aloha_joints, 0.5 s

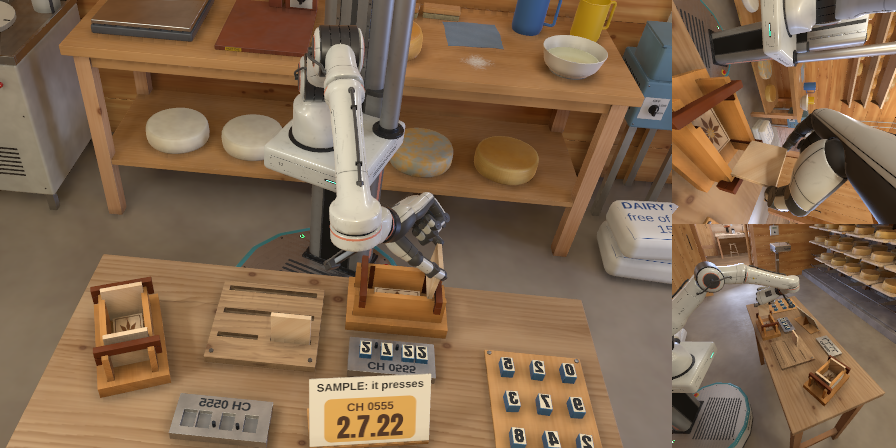R joints -31 47 64 -85 -135 40, 452 468 180, -28 68 -67, -93 -38 1, 48, tips 22 20 177, 22 115 178, 9 65 89, -14 61 80, -31 59 73. Torso joints 521. Base. Camera 1403 645 1074, -69 -30 -66, -44 90 6
[-0.547, 0.816, 1.125, -1.480, -2.349, 0.701, 0.35, 0.022, 0.020, 0.177, 0.022, 0.115, 0.178, 0.009, 0.065, 0.089, -0.014, 0.061, 0.080, -0.031, 0.059, 0.073, 0.521, 0.000, 0.000, 0.000]

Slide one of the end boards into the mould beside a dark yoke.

[-0.507, 0.835, 1.150, -1.416, -2.377, 0.631, 0.24, 0.024, 0.059, 0.168, 0.025, 0.076, 0.170, 0.009, 0.065, 0.089, -0.014, 0.061, 0.079, -0.030, 0.059, 0.073, 0.521, 0.000, 0.000, 0.000]
